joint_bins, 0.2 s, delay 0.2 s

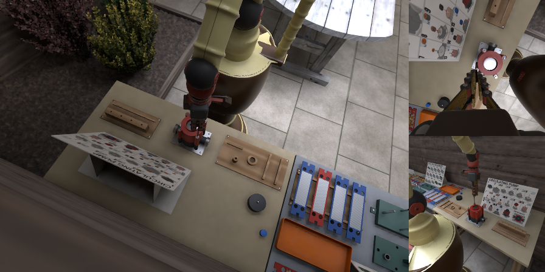R joints 0 -4 33 110 2 41 66, 466 9 1025, 0 2 -100, -92 -38 -1, 4. Torso joints 257. Base. Camera 827 124 1756, -41 -9 -91, -39 92 8

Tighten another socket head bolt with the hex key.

128 127 128 129 129 127 218 0 128 128 128 128
